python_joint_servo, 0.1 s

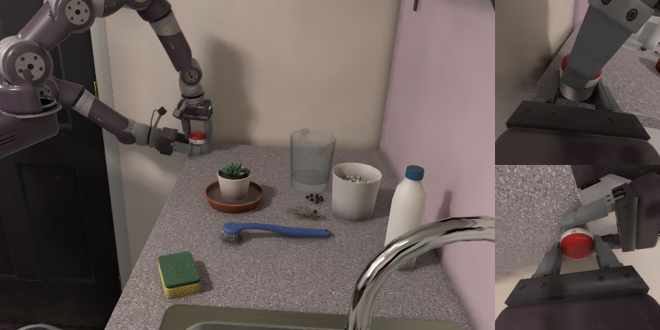R joints 28 48 15 88 28 18 -62, 503 -386 54, 25 4 -97, -15 99 0, 60. L joints -47 101 14 17 145 34 26, 502 -382 17, 40 -89 -21, -91 -41 -1, 60. Torso joints 834. Camera -681 -1048 563, 84 35 -41, 39 -92 2
right.servo_j([0.485, 0.842, 0.262, 1.541, 0.483, 0.323, -1.080])
right.gripper.move(0.060)
left.servo_j([-0.812, 1.755, 0.251, 0.292, 2.526, 0.594, 0.448])
left.gripper.move(0.060)
torso.move(0.834)

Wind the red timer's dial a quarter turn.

right.servo_j([0.467, 0.843, 0.242, 1.578, 0.430, 0.278, -0.852])
right.gripper.move(0.050)
left.servo_j([-0.813, 1.760, 0.245, 0.288, 2.532, 0.590, 0.448])
left.gripper.move(0.050)
